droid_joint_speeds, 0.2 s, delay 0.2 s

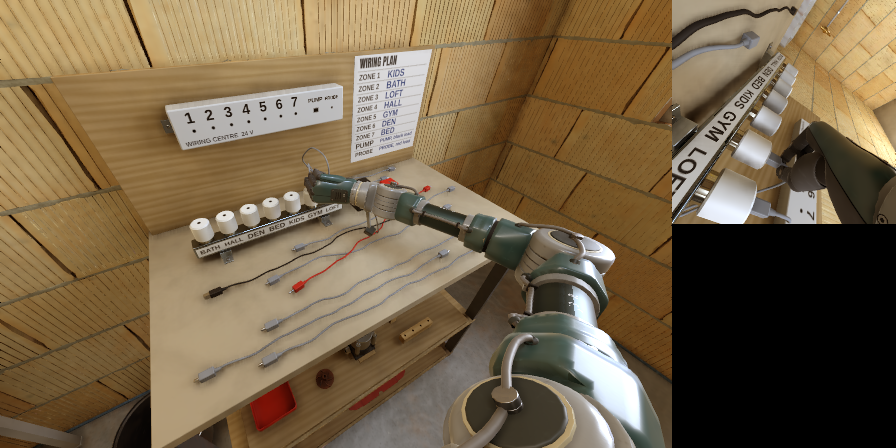R joints 42 72 -49 93 8 19 -18, 658 -317 143, 100 -4 -2, 5 100 8, 0, tips 12 43 124, 16 57 127, 6 44 66, -10 40 59, -21 39 53. Torso joints 649. Base. Head -33 41. Camera 120 -47 500, 64 -41 -65, -54 -84 0

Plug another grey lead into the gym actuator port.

[0.03, 0.00, -0.02, 0.03, -0.02, -0.03, 0.03, 0.87, -0.002, -0.057, 0.003, -0.004, 0.063, 0.002, 0.000, -0.007, 0.008, 0.000, 0.002, 0.019, -0.001, 0.000, 0.020, 0.001, 0.000, -0.001, -0.01, 0.00, 0.00]
